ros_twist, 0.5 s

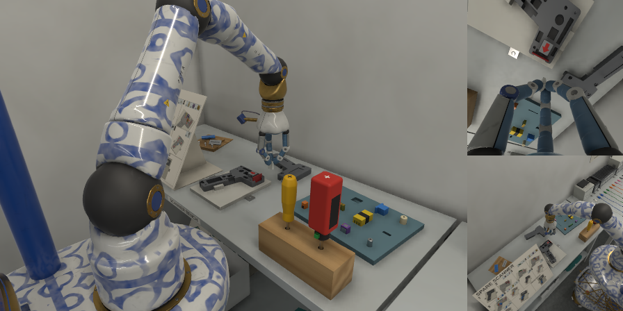R 546 174 896, -1 1 -100, 100 -1 -1, 4, tips 0 -13 147, 7 5 148, -7 5 147. Base. Camera -70 -424 1303, 57 71 -42, 77 -64 -5

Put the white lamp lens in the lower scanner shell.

twist: {linear: {x: -0.007, y: 0.095, z: -0.059}, angular: {x: 0.00, y: 0.00, z: 0.01}}
gripper: {position: 0.000}
thumb: {thumb_x: 0.000, thumb_y: 0.000, thumb_z: 0.000}
index: {index_x: 0.000, index_y: 0.000, index_z: 0.000}
middle: {middle_x: 0.000, middle_y: 0.000, middle_z: 0.000}
cmd_vel: {linear: {x: 0.000, y: 0.000}, angular: {z: 0.000}}
